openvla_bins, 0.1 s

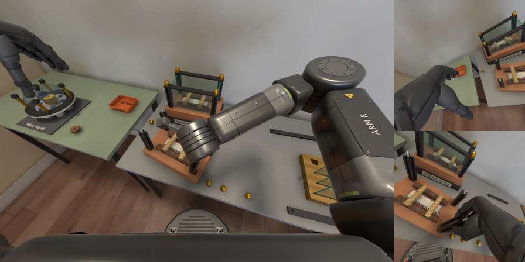R 5 75 491, -16 65 75, 46 -62 64, 20, tips 14 28 124, 21 62 126, 4 62 125, -12 56 122, -28 58 110. L -357 -128 325, 0 62 78, 0 78 -62, 96, tips 15 12 123, 21 -106 124, 4 -106 125, -13 -107 122, -28 -104 102. Base. Head 0 51. Camera 649, 0 -62 -79

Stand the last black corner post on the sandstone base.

129 129 130 130 124 126 13 128 128 128 128 128 128 128 128 128 128 128 128 128 128 128 128 128 128 128 128 128 255 128 128 128 128 128 128 128 128 128 128 128 128 128 128 128 128 128 128 128 128
